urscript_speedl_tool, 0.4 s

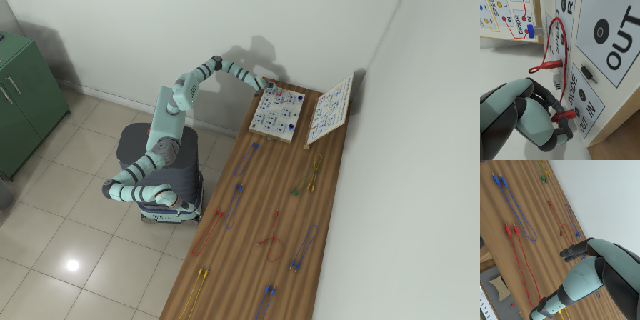R -150 1424 641, -2 99 -15, 100 1 -4, 81, tips 13 -10 103, 18 89 104, 3 90 105. L 313 1565 1667, 11 67 74, -99 4 11, 2, tips 13 -28 91, 15 -47 93, 5 -38 52. Base. Camera 1615, 5 83 56, 100 -6 0

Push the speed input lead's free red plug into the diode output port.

speedl(in_tool([-0.001, 0.000, 0.001, 0.00, 0.00, 0.00]), a=5) # right
rq_move(0) # right
set_thumb([0.000, 0.000, 0.000]) # right
set_index([0.000, 0.000, 0.000]) # right
set_middle([0.000, 0.000, 0.000]) # right
speedl(in_tool([0.016, 0.005, 0.016, 0.00, 0.00, 0.00]), a=5) # left
rq_move(255) # left
set_thumb([0.000, 0.000, 0.000]) # left
set_index([0.000, 0.000, 0.000]) # left
set_middle([0.000, 0.000, 0.000]) # left
set_base([0.000, 0.000, 0.000])
